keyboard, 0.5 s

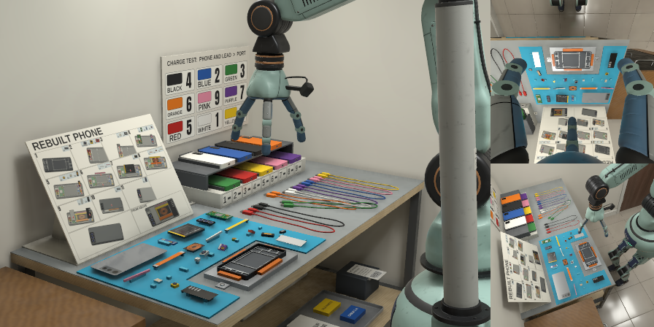R 51 318 1364, 0 100 0, -90 0 -44, 142, tips 0 -82 147, 71 41 147, -71 41 147. Base. Camera 614, 0 26 96, 100 -1 0

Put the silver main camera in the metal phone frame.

> a6 f10 w3 i1 q1 x24 thumb 0 15 -1 index -15 -8 0 middle 14 -8 0
